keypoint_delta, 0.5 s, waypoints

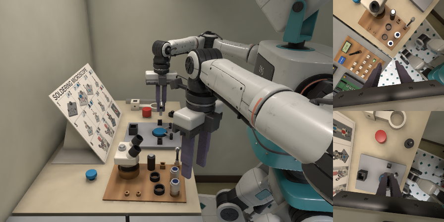R -13 422 903, 0 100 0, 99 0 14, 11. L 80 367 446, 0 100 0, 68 0 73, 50. Base. Camera 535, 1 43 90, 100 -3 0

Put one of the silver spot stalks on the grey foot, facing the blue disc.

R497532523512500504492500496 L500500500 B500500500
